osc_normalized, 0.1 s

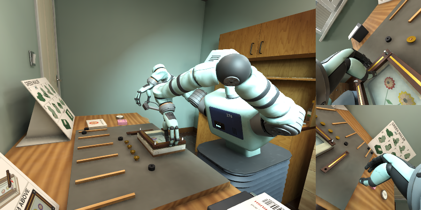R 487 -279 973, 0 1 -100, 100 -3 0, 29, tips 12 19 105, 18 60 106, 3 60 105. L 495 40 883, -1 1 -100, 1 -100 -1, 18, tips 13 -24 105, 17 -54 106, 4 -54 105. Base. Camera 783 514 1131, -43 -88 -19, -90 43 5

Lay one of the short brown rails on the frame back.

[0.014, 0.032, -0.036, -0.006, -0.009, -0.138, 0.25, 0.000, 0.000, 0.000, 0.000, 0.000, 0.000, 0.000, 0.000, 0.000, 0.000, 0.000, 0.000, 0.000, 0.000, 0.000, 0.49, 0.002, 0.015, 0.002, 0.000, 0.000, 0.000, 0.000, 0.000, 0.000, 0.000, 0.000, 0.000]
